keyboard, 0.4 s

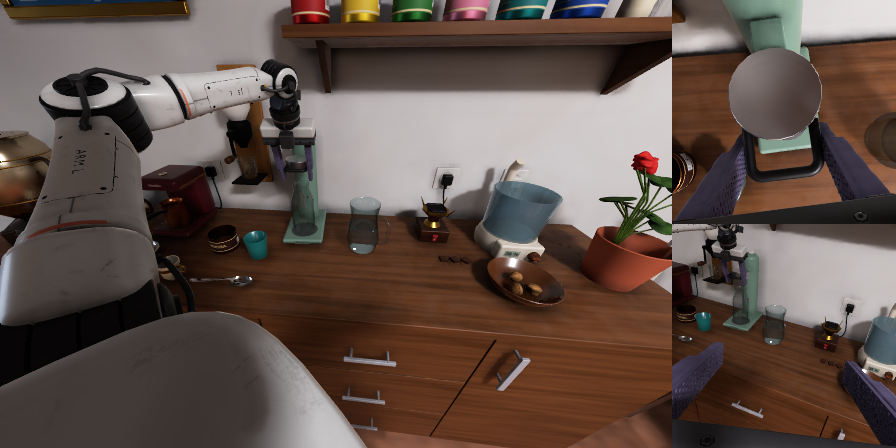R 258 81 -6, -20 32 93, 98 2 20, 128. L -117 241 646, 1 94 35, 100 0 -2, 69. Camera 487, 0 54 84, 100 0 0

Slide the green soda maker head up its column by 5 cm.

L> f1 z38
